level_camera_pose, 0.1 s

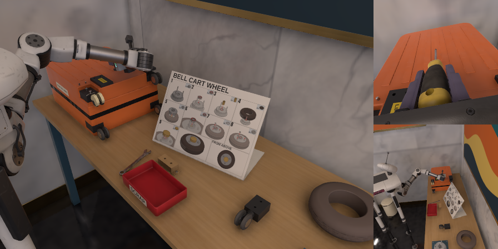R -306 468 1211, -66 27 70, 72 -4 69, 33. Base. Camera 745, 0 55 84, 100 0 0
R423617553434527570572496569033 B500500500

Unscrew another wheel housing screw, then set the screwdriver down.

R425626554433508574574500567000
